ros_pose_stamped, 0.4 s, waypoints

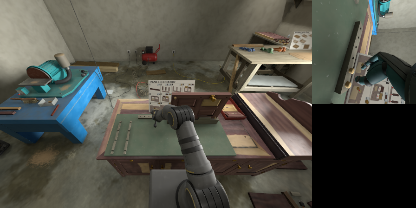R 632 151 74, 47 -43 -77, 67 74 -1, 15, tips 13 20 105, 13 59 105, 5 37 62. Base. Head 0 45. Camera 22 160 806, 71 0 -71, 0 -100 0
pose: {position: {x: 0.6318, y: 0.1513, z: 0.0739}, orientation: {x: 0.337, y: 0.877, z: -0.125, w: 0.317}}
gripper: {position: 0.0151}
thumb: {thumb_x: 0.0127, thumb_y: 0.0200, thumb_z: 0.1045}
index: {index_x: 0.0131, index_y: 0.0586, index_z: 0.1052}
middle: {middle_x: 0.0054, middle_y: 0.0367, middle_z: 0.0623}
base: {forward: 0.0000, left: 0.0000, turn_left: 0.000}
head: {pan: 0.001, tilt: 0.786}

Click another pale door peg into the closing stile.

pose: {position: {x: 0.6320, y: 0.1515, z: 0.0479}, orientation: {x: 0.334, y: 0.878, z: -0.125, w: 0.319}}
gripper: {position: 0.0159}
thumb: {thumb_x: 0.0126, thumb_y: 0.0201, thumb_z: 0.1045}
index: {index_x: 0.0129, index_y: 0.0591, index_z: 0.1052}
middle: {middle_x: 0.0054, middle_y: 0.0368, middle_z: 0.0625}
